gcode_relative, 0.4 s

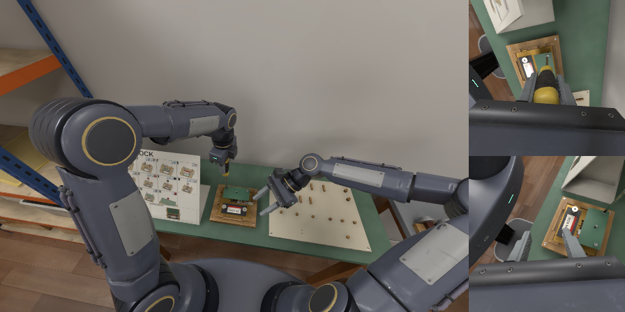R 346 -38 1016, -31 64 -70, 90 44 0, 52. L 449 104 1077, -1 -1 -100, 96 -29 -1, 31. Base. Camera 51 11 1589, 66 10 -74, 14 -99 0

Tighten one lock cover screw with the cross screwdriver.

T2 G91 G1 X0.0 Y-0.3 Z-0.7 A0.1 B0.1 C29.2 S0.0
